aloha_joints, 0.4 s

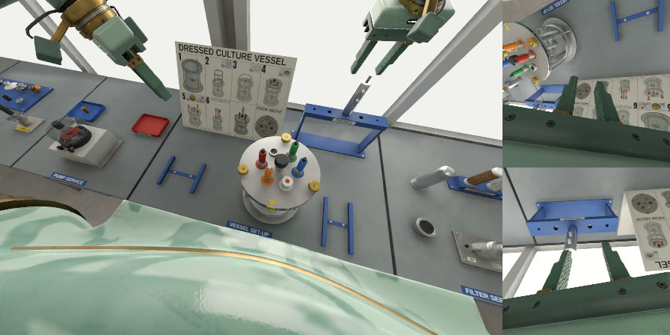R joints 124 27 -111 84 136 -92 69, 557 -145 1157, 19 3 -98, -18 98 0, 46. L joints 110 77 -89 120 -94 102 163, 374 280 1144, 0 -42 -91, 50 79 -36, 26. Torso joints 366. Base. Head 15 62. Camera 119 16 1384, 46 12 -88, 25 -97 0
[1.920, 1.347, -1.549, 2.086, -1.632, 1.779, 2.838, 0.24, 2.156, 0.476, -1.944, 1.469, 2.366, -1.609, 1.206, 0.42, 0.366, 0.000, 0.000, 0.000, 0.255, 1.075]

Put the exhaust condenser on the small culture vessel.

[1.920, 1.347, -1.549, 2.087, -1.632, 1.779, 2.837, 0.24, 2.109, 0.457, -1.980, 1.309, 2.321, -1.588, 1.251, 0.42, 0.366, 0.000, 0.000, 0.000, 0.254, 1.074]
